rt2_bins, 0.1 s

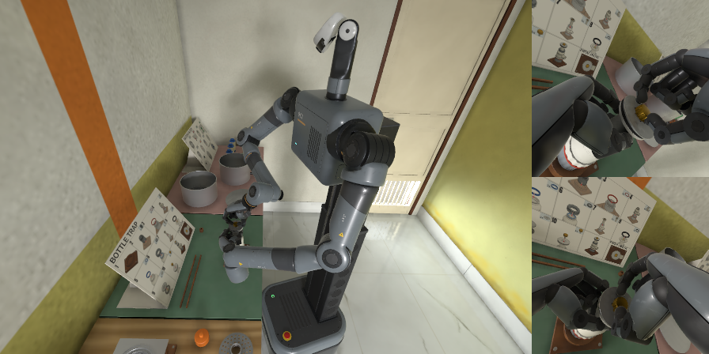R 373 -74 208, 1 1 -100, 72 -70 0, 7, tips 15 29 108, 25 59 109, 6 45 64, -14 43 57. L 369 -74 164, -63 -76 -17, -77 60 20, 11, tips 16 -27 123, 25 -64 125, 6 -45 63, -14 -43 57. Base. Camera 501 663 930, -28 -79 -54, -95 30 4

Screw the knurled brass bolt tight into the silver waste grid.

0 128 127 128 127 127 132 242 126 124 130 128 133 130 128 128 128 128 128 128 128 128 128 128 128 128 255 128 128 128 128 128 128 128 128 128 128 128 128 128 128 128
